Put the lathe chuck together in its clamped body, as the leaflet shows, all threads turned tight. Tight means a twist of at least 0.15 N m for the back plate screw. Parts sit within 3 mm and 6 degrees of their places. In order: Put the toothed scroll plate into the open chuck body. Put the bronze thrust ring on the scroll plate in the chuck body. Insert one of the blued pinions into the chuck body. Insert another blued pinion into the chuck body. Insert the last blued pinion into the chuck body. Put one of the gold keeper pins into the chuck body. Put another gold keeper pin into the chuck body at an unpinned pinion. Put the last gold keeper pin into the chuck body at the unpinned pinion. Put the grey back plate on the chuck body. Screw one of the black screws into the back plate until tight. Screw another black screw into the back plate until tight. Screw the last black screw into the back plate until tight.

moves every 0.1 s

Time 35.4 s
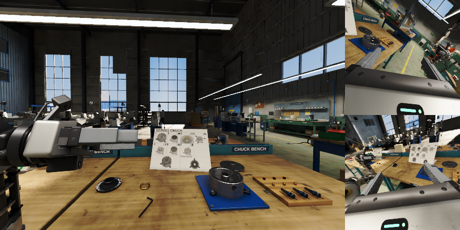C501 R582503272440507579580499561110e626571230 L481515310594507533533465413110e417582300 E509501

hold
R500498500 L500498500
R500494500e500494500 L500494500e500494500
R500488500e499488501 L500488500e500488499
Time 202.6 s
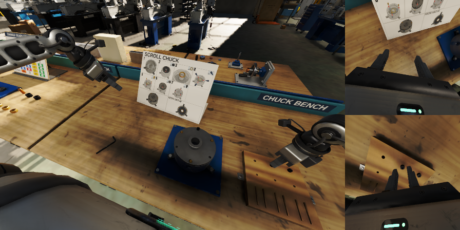C547 R595610291500600500593500537025e621542224 L436571368542586527554500416070e379526289 E519547

R500515501
R500511501
hold
R500501499
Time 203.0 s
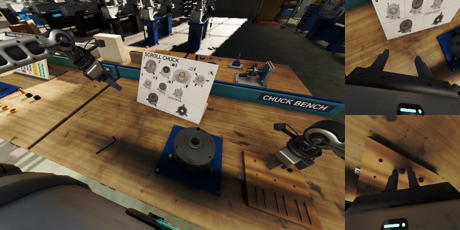C547 R595615291500600500593500537025e621544225 L436571368542586527554500416070e379526289 E519547

R500500500500500500475
hold
hold
hold
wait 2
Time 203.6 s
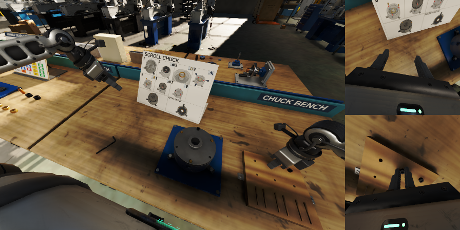C547 R596615291500600500593500537012e621544225 L436571368542586527554500416070e379526289 E519547

R500491500
R499481500500499500500
R492474501500493500500
R484471502500485500500
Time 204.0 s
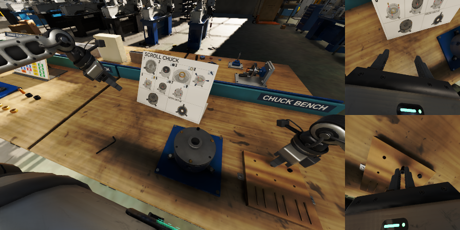C547 R594608291500600500591500541012e621542225 L436571368542586527554500416070e379526289 E519547

R476473503500478500500
R470478503500472500500
R467482504500469500500
R467486504500469500500
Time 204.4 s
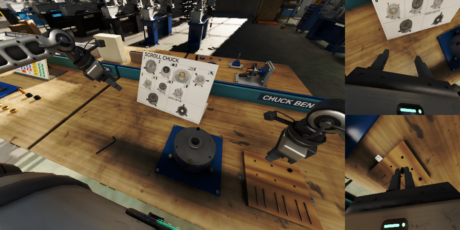C547 R582597292500600500568500574012e620541231 L436571368542586527554500416070e379526289 E519547

R468488504500469501500
R468489504499469501500
R467490504500470500500
R467491503500470500500
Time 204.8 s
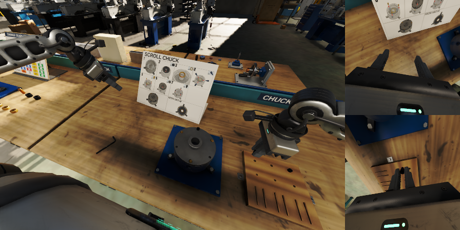C547 R567592295500600500527500596012e617541242 L436571368542586527554500416070e379526289 E519547

R467491503500469500500
R467492504500469500500e486497527
R467493504500470500500e485495527
R468493504500470501500
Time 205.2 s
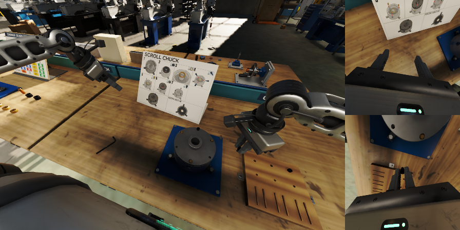C547 R553589296501600500480500598012e611540254 L436571368542586527554500416070e379526289 E519547

R468493504500470501500
R468493504500469500500
R467494504500469500500
R467494504500470500500
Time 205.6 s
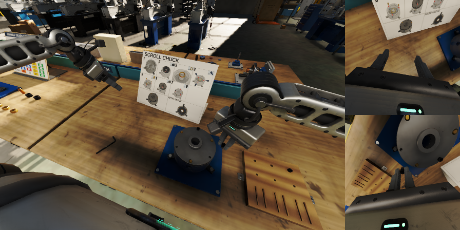C547 R538586298500600500437500578012e602539266 L436571368542586527554500416070e379526289 E519547

R467495503500470500500
R468495503500469501500
R468496504500469501500
R467497504501469500500
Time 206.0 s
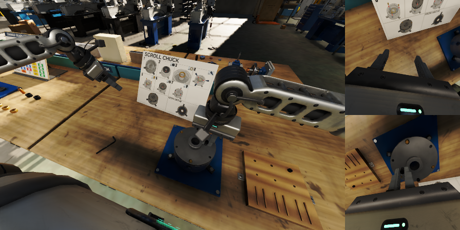C547 R524584300500600500409500541012e591537275 L436571368542586527554500416070e379526289 E519547

R467498504501469500500
R468499504500470500500
R469502503500471501500
R470505503500472501500
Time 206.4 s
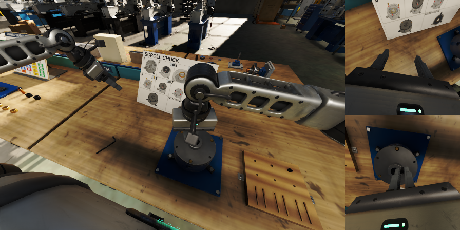C547 R510584302500600500400500495012e579536283 L436571368542586527554500416070e379526289 E519547

R475510503500477500500
R481513502501482500500
R490514501501490501500
R497512500500497501500
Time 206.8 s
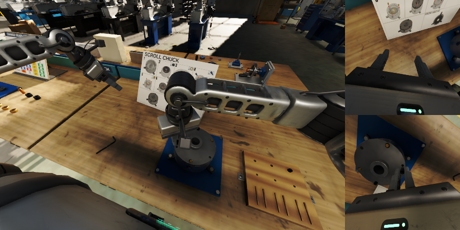C547 R501589303500600501405500468012e572538285 L436571368542586527554500416070e380525289 E519547

R500507500500499500500
hold
hold
R500500500
hold
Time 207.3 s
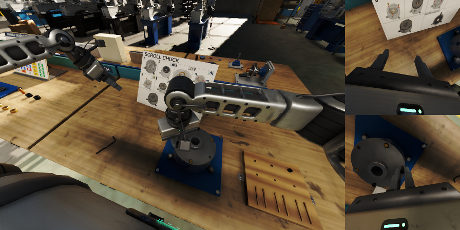C547 R501591303500600501405500467012e571539285 L436571368542586527554500416070e379526289 E519547

R500503500
R500505500
R500506500499500500500
R500505500
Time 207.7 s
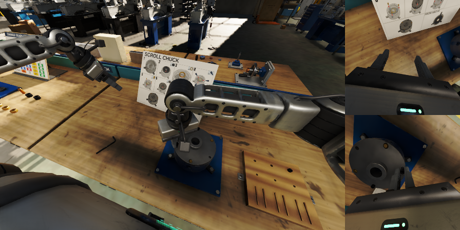C547 R501593303500600500405500467012e571540285 L436571368542586527554500416070e379526289 E519547

R500505500
R500505500
R500506500
R500506500
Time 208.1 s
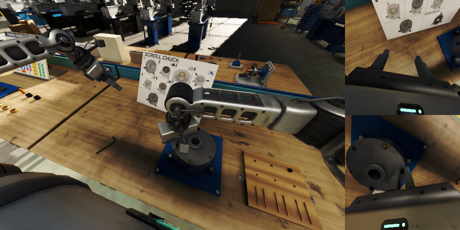C547 R501595303500600500405500468012e571541285 L436571368542586527554500416070e379526289 E519547

R500504500
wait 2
R500502500
R500503500500502500500
R500503500500513500500
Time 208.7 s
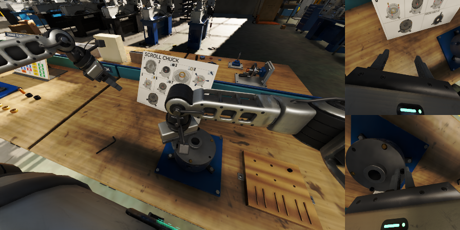C547 R501595303500600500404500471012e571541285 L436571368542586527554500416070e379526289 E519547

R500503500500525500500
R500503500500538500500
R500503500500549500500
R500500500500490500500
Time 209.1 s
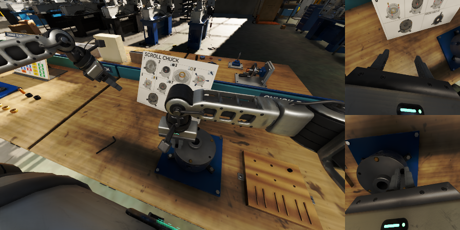C547 R501595303500600500402500520012e571543284 L436571368542586527554500416070e379526289 E519547

hold
hold
hold
hold
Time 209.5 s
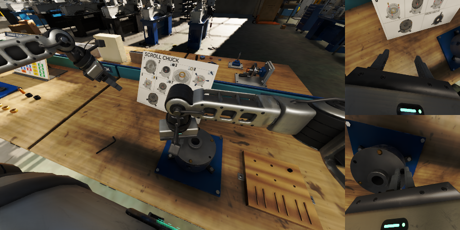C547 R501595303500600500400500493012e571541285 L436571368542586527554500416070e379526289 E519547

R500500500500513500500
R500500500500527500500
R500500500500540500500
R500500500500550500500e499510498
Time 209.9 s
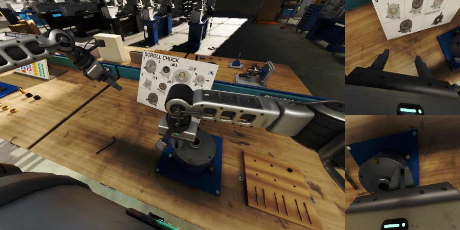C547 R501595303500600500408500539012e571543284 L436571368542586527554500416070e379525289 E519547

R500500500500554500500
R500500500500555500500
R500500500500555500500
R500500500500554500500
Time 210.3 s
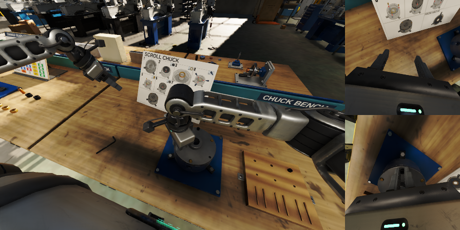C547 R502595303500600500467500594012e571547283 L436571368542586527554500416070e379526289 E519547

R500500500500554500500
R500500500500555500500e497512497
R500500500500555500500e499503499
R500500500500555500500
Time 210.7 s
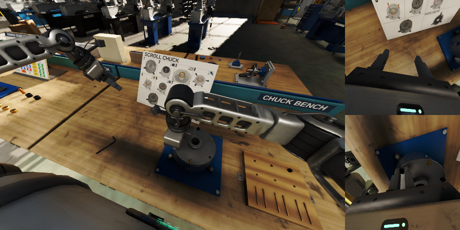C547 R501596303500600500547500588012e570550283 L436571368542586527554500416070e379526289 E519547

R500500501500555500500
R500500501500555500500e500497501
R500500501500555500500
R500500501500555500500
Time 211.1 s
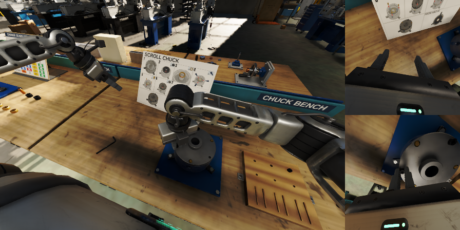C547 R501596303500600500597500524012e570550283 L436571368542586527554500416070e379526289 E519547

R500500501500555500500e500498501
R500500501500555500500e501494502
R500500501500555500500
R500499501500555500500e500500500
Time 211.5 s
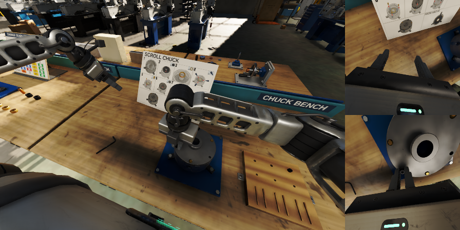C547 R501596303500600500583500444012e570551283 L436571368542586527554500416070e379526289 E519547

R500499501500555500500e501496501
R500499501500553500500
R500499501500545500500
R500499501500533500500
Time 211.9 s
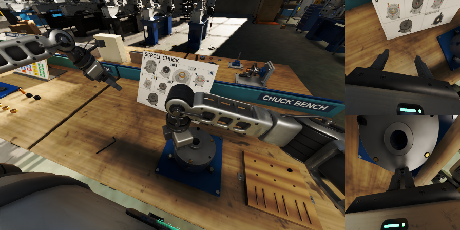C547 R501596303500600500525500403012e570552282 L436571368542586527554500416070e379526289 E519547

R500499501500518500500
hold
R500499500500501500500
hold
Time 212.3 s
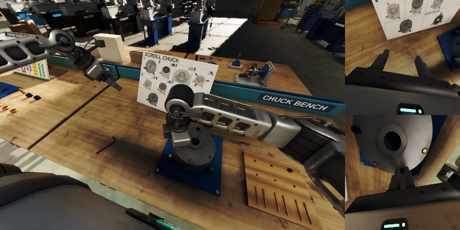C547 R501596303500600500515500401012e570552282 L436571368542586527554500416070e379526289 E519547

hold
R500499501500500500510
R500499501500500500509
hold
hold
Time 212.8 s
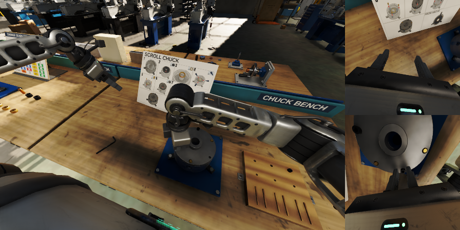C547 R501595303500600500515500401021e570552282 L436571368542586527554500416070e379526289 E519547

R500501499500496500500
R500501499500477500500
R500500500500456500500
R500500500500447500500
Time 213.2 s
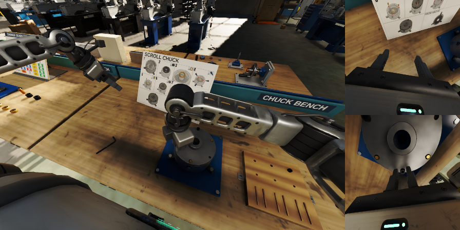C547 R501596303500600500547500412021e570550283 L436571368542586527554500416070e379526289 E519547

R500500500500446500500
R500500500500445500500
R500500500501445500500
R500500500500445500500
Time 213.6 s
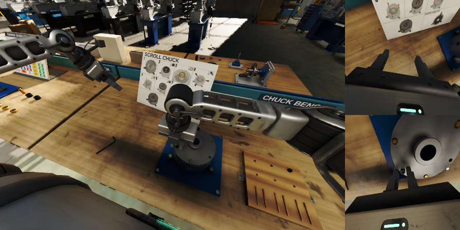C547 R501596303500600500597500476021e571546284 L436571368542586527554500416070e379526289 E519547

R500500500500445500500
R500500500500445501500
R500500500500445500500
R500500500500445500500
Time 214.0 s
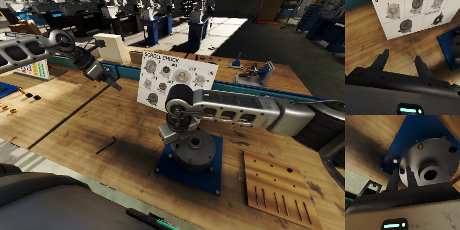C547 R501596303500600500583500556021e571542285 L436571368542586527554500416070e379526289 E519547

R500499500500445500500
R500500500500446500500
R500500500500446500500
R500500500500445500500
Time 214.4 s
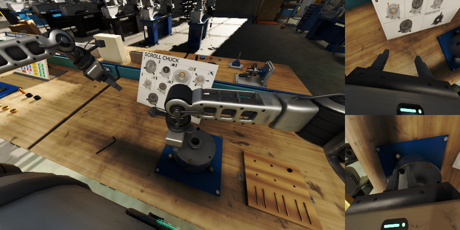C547 R501596303500600500515500599021e571539285 L436571368542586527554500416070e379526289 E519547

R500500500500445500500
R500500500500445500500
R500500500500445500500
R500500500499445500500
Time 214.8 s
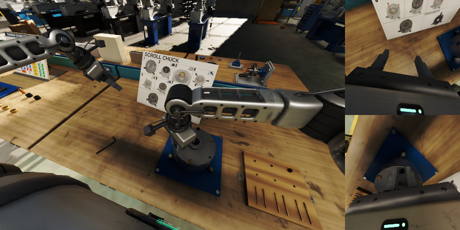C547 R502596303500600500437500577021e571536286 L436571368542586527554500416070e379526289 E519547

R500500500499445500500
R500500500500445501500
R500500500500445501500
R500500500500446500500
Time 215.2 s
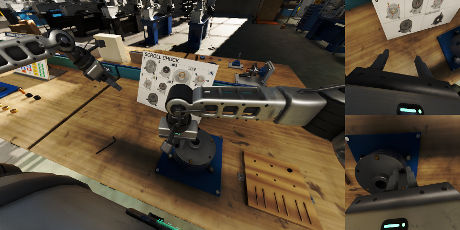C547 R502596303500600500400500505021e571534286 L436571368542586527554500416070e379526289 E519547

R500500500500446500500
R500500500500445500500
R500499500501447500500
R500500500500461500500
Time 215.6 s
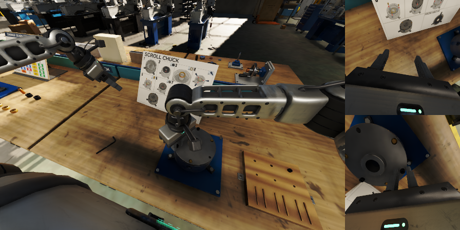C547 R501595303500600500428500430021e571532286 L436571368542586527554500416070e379526289 E519547

R500500500500477500500
R500500500500489500500
hold
hold
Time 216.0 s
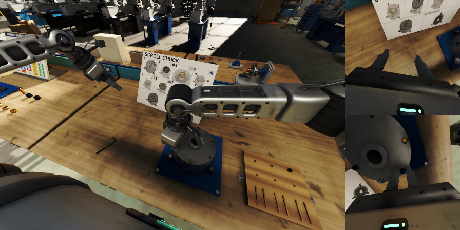C547 R501596303500600500445500416021e571532286 L436571368542586527554500416070e379526289 E519547

R500500500500500500479
hold
hold
hold
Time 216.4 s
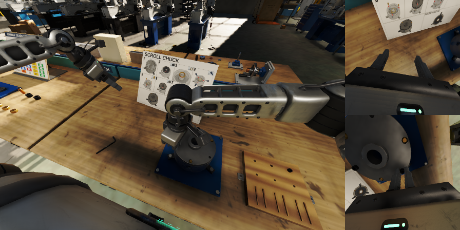C547 R501596303500600500445500416012e571532286 L436571368542586527554500416070e379526289 E519547

R500500500500503500500
R500500500500515500500
R500500500500530500500
R500500500500543500500
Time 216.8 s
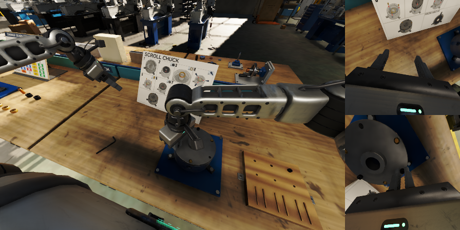C547 R501596303500600500422500438012e571532286 L436571368542586527554500416070e379526289 E519547

R500500500500550500500
R500500500500554500500e501508499
R500500500500555500500
R500500500500555500500
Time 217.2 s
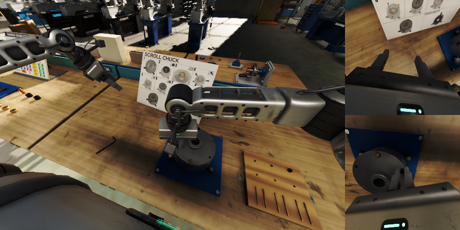C547 R501596303500600500401500514012e571535286 L436571368542586527554500416070e379526289 E519547

R500500500500555500500
R500500500500555500500
R500500500500555500500
R500500500500555500500
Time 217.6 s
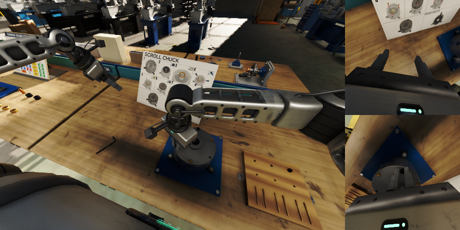C547 R502596303500600500444500583012e571537285 L436571368542586527554500416070e379526289 E519547

R500500500500555500500
R500500500500555500500
R500500500500555500500
R499500500500555500500
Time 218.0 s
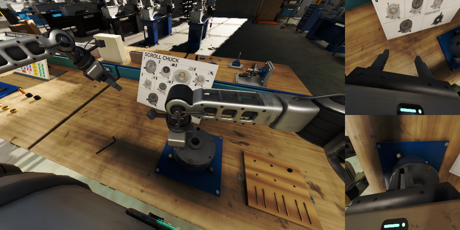C547 R502596303500600500524500597012e571539285 L436571368542586527554500416070e379526289 E519547

R499500500500555500500
R499500500500555500500
R500500500500555500500
R500500501500555500500
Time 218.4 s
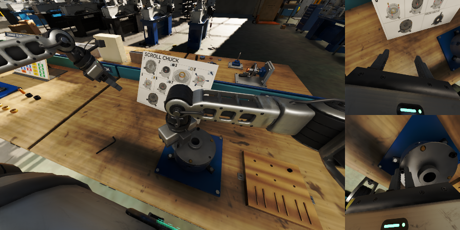C547 R501596303500600500588500547012e571542285 L436571368542586527554500416070e379526289 E519547

R500500501500555500500
R500499501500555500500
R500499501500555500500
R500499501500555500500
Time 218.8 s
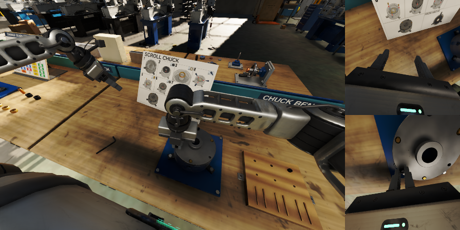C547 R501596303500600499594500466012e571545284 L436571368542586527554500416070e379526289 E519547

R500499501501555500500
R500499501501555500500
R500499501500554500500
R500499501500547500500
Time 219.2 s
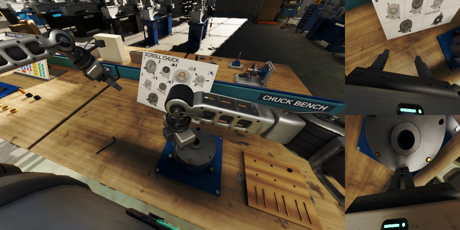C547 R501596303500600500540500408012e570549283 L436571368542586527554500416070e379526289 E519547

R500499501500537500500
R500499501500521500500
hold
hold
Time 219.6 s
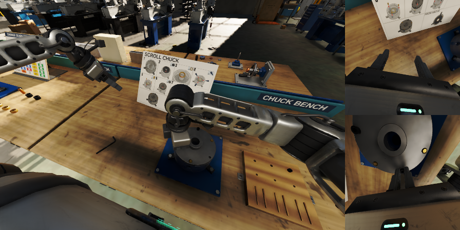C547 R501596303500600500514500401012e570551282 L436571368542586527554500416070e379526289 E519547

R500499501500500500510
hold
hold
hold
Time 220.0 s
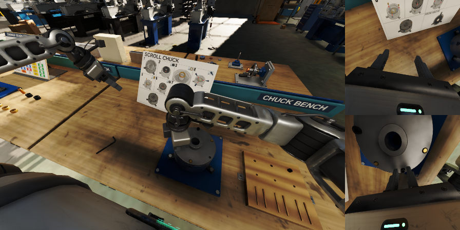C547 R501595303500600500514500401022e570551282 L436571368542586527554500416070e379526289 E519547

R500501499500495500500
R500500499500476500500
R500500500500456500500
R500500500500447500500
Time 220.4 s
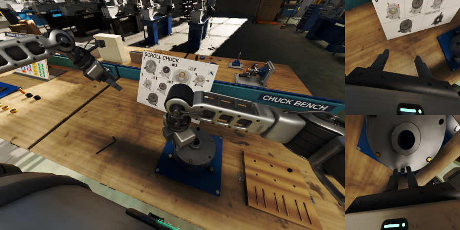C547 R501596303500600500556500417022e570549283 L436571368542586527554500416070e379526289 E519547

R500500500500446500500
R500500500501445500500
R500500500500445500500
R500500500500445500500
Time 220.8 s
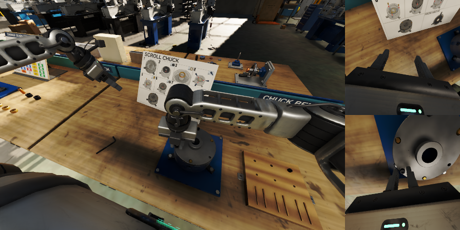C547 R501596303500600500599500486022e571544284 L436571368542586527554500416070e379526289 E519547

R500500500500445501500
R500500500500445500500
R500500500500445500500e500496501
R500500500500445500500
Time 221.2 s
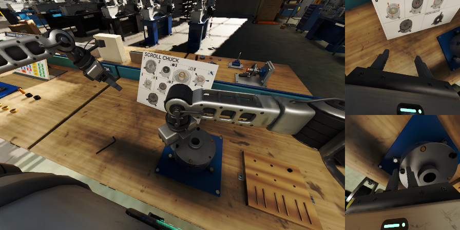C547 R501596303500600500577500564022e571541285 L436571368542586527554500416070e379526289 E519547

R500500500500446500500
R500500500500446500500
R500500500500445500500
R500500500500445500500
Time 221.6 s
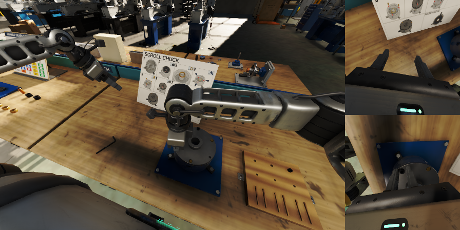C547 R502595303501600500504500600022e571538285 L436571368542586527554500416070e379525289 E519547

R500500500500445501500
R500499500500445501500
R500499500500445500500
R500500500500445500500
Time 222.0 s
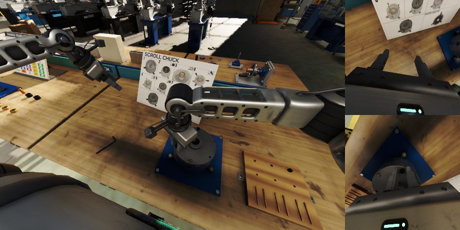C547 R501595303500600500429500570022e571536285 L436571368542586527554500416070e379526289 E519547

R500500500500445500500
R500500500500445500500
R500500500500445500500
R500500500500446500500
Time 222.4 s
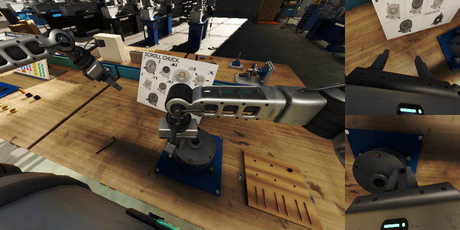C547 R501595303500600500400500495022e571534286 L436571368542586527554500416070e379525289 E519547

R500500500500446500500
R500500500500445500500
R500500500500448500500
R500500500500461500500
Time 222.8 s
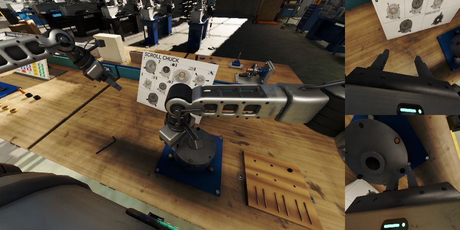C547 R501595303500600500433500426022e571532286 L436571368542586527554500416070e379525289 E519547

R500500500500476500500
R500500500500489500500
hold
hold
